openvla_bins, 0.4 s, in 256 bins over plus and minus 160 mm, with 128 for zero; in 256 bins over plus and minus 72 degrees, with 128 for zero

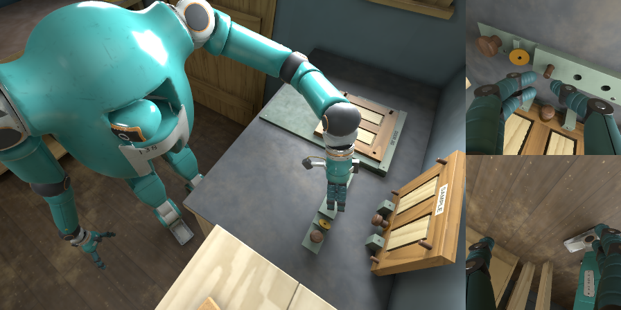R -594 450 1035, 21 65 73, -13 -72 68, 126, tips 0 -75 146, 12 74 147, -12 74 147. L 276 123 582, 20 84 50, 42 -53 73, 17, tips 0 18 145, 12 -17 147, -12 -17 147. Base. Camera 1461, -1 -55 -83

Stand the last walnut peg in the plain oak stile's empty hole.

128 128 128 128 128 128 255 128 128 128 128 128 128 128 128 128 129 134 138 128 129 127 36 128 128 128 128 128 128 128 128 128 128 128 128
